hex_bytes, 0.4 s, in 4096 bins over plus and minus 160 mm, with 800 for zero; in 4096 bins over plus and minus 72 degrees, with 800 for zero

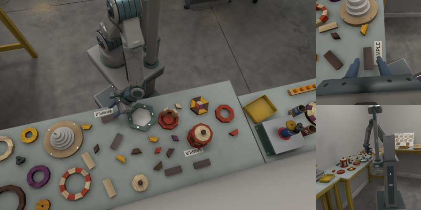R -161 1022 362, -58 78 -23, -36 1 93, 46. Base. Camera 1097, 6 93 37, 100 -6 0

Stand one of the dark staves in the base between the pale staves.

7187CD867800800800953800800800
